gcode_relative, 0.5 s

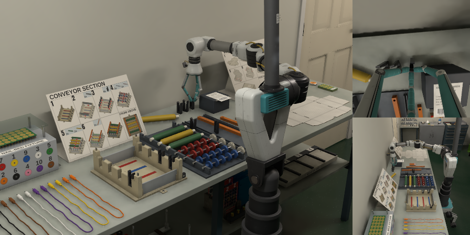R 748 -321 57, 0 0 -100, -57 -82 0, 6, tips 0 -11 199, 9 8 199, -4 3 198. Base. Camera -1076 1432 1033, 69 -61 -39, -67 -75 1

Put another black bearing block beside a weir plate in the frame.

G91 G1 X0.3 Y0.1 Z29.2 A0.0 B0.0 C0.0 S0.0
